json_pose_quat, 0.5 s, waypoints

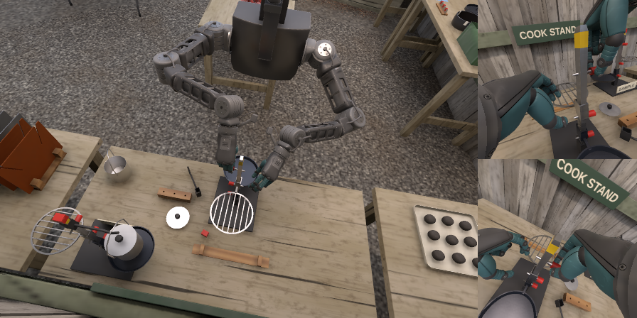R 654 -31 313, 0 13 -99, 100 -1 0, 4, tips 16 33 124, 16 59 126, 7 45 63, -10 43 56. L 652 58 243, 26 -48 -83, -96 -1 -30, 46, tips 15 -16 124, 23 -77 125, 6 -77 125, -10 -40 66. Base. Camera 1090 31 1063, -54 -5 -84, -19 98 7
{"right": {"position": [0.654, -0.031, 0.313], "rotation": [0.046, -0.711, -0.700, -0.045], "gripper": 0.004, "thumb": [0.016, 0.033, 0.124], "index": [0.016, 0.059, 0.126], "middle": [0.007, 0.045, 0.063], "ring": [-0.010, 0.043, 0.056]}, "left": {"position": [0.652, 0.058, 0.243], "rotation": [0.072, 0.654, -0.700, 0.278], "gripper": 0.046, "thumb": [0.015, -0.016, 0.124], "index": [0.023, -0.077, 0.125], "middle": [0.006, -0.077, 0.125], "ring": [-0.010, -0.040, 0.066]}, "base": [0.000, 0.000, 0.000]}

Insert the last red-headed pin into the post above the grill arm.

{"right": {"position": [0.654, -0.023, 0.314], "gripper": 0.000, "thumb": [0.017, 0.045, 0.121], "index": [0.018, 0.048, 0.122]}, "left": {"position": [0.652, 0.057, 0.243], "index": [0.024, -0.078, 0.125], "middle": [0.006, -0.078, 0.125]}}
